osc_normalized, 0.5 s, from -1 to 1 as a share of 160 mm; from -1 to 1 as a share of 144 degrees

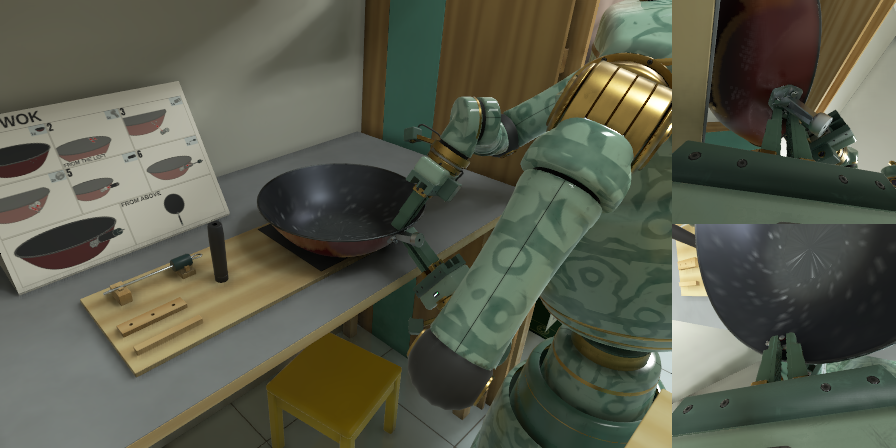R 363 134 99, 36 42 -84, 9 -91 -42, 9. L 342 138 77, 80 -21 56, -50 26 82, 8. Base. Camera 24 830 537, 49 -71 -50, -82 -57 1

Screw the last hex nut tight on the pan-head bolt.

[0.000, 0.000, 0.000, 0.000, 0.000, 0.000, 0.89, 0.010, -0.005, -0.017, 0.155, -0.039, 0.106, 1.00, 0.000, 0.000, 0.000]
